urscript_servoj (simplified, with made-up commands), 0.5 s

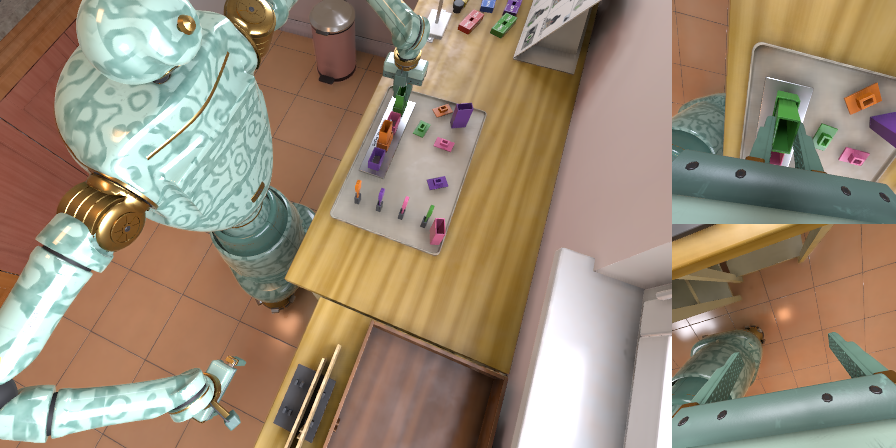R joints 8 94 -37 119 91 -64 51, 309 -451 794, 0 0 -100, 0 -100 0, 110. L joints 72 89 -81 113 108 -87 -37, 371 463 865, 1 0 -100, 100 5 0, 23. Torso joints 291. Base. Camera 575 -253 1696, -22 30 -93, 89 44 -7
right: servoj([0.1475, 1.6430, -0.6535, 2.0827, 1.5796, -1.1252, 0.8882])
right: rq_move(0)
left: servoj([1.2561, 1.5604, -1.4128, 1.9761, 1.8818, -1.5154, -0.6405])
left: rq_move(201)
set_torso([0.291])
set_base([0.000, 0.000, 0.0000])

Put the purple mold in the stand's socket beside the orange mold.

right: servoj([0.1482, 1.6420, -0.6523, 2.0829, 1.5807, -1.1281, 0.8892])
left: servoj([1.3055, 1.5771, -1.3425, 1.9908, 1.9920, -1.6548, -0.6500])
left: rq_move(170)
